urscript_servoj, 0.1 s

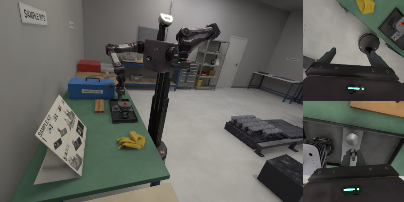R joints 81 26 -115 98 -62 -12 -3, 406 -91 103, 0 0 -100, -27 -96 0, 21. L joints 16 133 -11 123 -72 39 119, 332 420 445, 0 0 -100, 0 -100 0, 110. Torso joints 921. Base. Camera 1197 913 661, -72 -58 -38, -66 74 14
servoj([1.4180, 0.4475, -2.0095, 1.7149, -1.0892, -0.2121, -0.0526]) # right
rq_move(207) # right
servoj([0.2741, 2.3213, -0.1878, 2.1447, -1.2525, 0.6748, 2.0778]) # left
rq_move(0) # left
set_torso([0.921])
set_base([0.000, 0.000, 0.0000])

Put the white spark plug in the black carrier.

servoj([1.3840, 0.3946, -2.0213, 1.7015, -1.0716, -0.2387, -0.0145]) # right
rq_move(235) # right
servoj([0.2725, 2.3234, -0.1823, 2.1444, -1.2539, 0.6783, 2.0796]) # left
set_torso([0.920])
set_base([0.000, 0.000, -0.0002])
